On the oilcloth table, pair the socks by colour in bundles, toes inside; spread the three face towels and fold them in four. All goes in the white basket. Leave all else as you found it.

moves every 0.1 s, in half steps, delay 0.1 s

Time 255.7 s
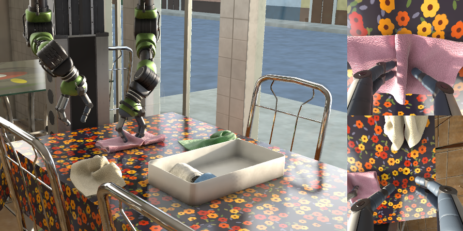C515 R420613665499600500417499444042t500470645i512529647m488529646e376548735 L463643711500600499417500444033t500522646i512472647m488470646e473549798

Lt500494500
Lt500494500i500506500m500499500
Lt500494499i500507499
Lt500493499
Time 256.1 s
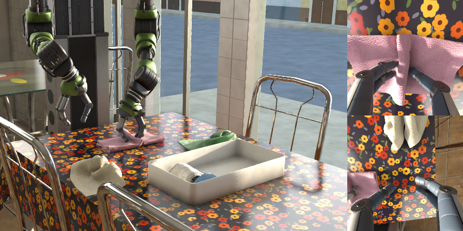C515 R420613665499600500417499444042t500470645i512529647m488529646e376548735 L463643711500600499417500444027t500517646i512474647m488470647e473549798

Lt500493499i500507499
Li500502499
Lt500495500
Lt500494500
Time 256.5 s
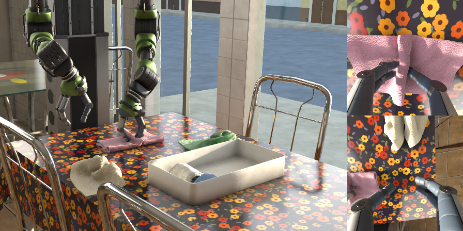C515 R420613665499600500417499444042t500470645i512529647m488529646e376548735 L463643711500600499417500444021t500511646i512475647m488470646e473549798

Li500501500
L501506504t500494497i500505499m500504500
L501506504t500484491i500514496m500513497
Lt500476485i500522493m500521495
Lt500478486i500522492m500521494
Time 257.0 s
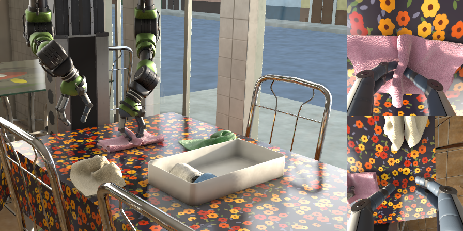C515 R420613665499600500417499444042t500470645i512529647m488529646e376548735 L463643711500600499417500444009t500502643i512478646m488475645e473549798

hold
Li500520493
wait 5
L500506502
hold
hold
L500504502
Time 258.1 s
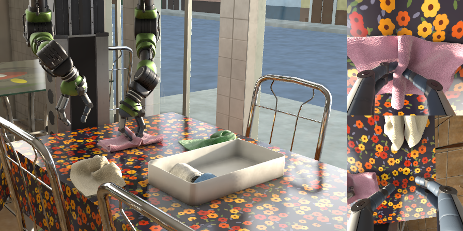C515 R420613665499600500417499444042t500470645i512529647m488529646e376548735 L463643711500600500417500444006t500501642i512479645m488477645e473549798

hold
hold
hold
L499506504500500500500
hold
L500504502
L500504502
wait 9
L500494502
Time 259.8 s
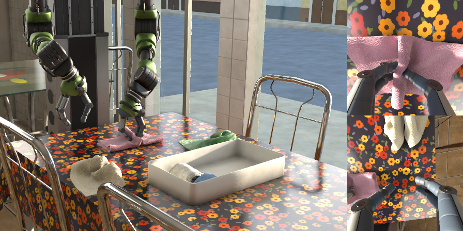C515 R420613665499600500417499444042t500470645i512529647m488529646e376548735 L463643711501600500417500444006t500501642i512479645m488477645e473549798

L500480502
L500460502i500520493
L500442502502500502500
L502432500
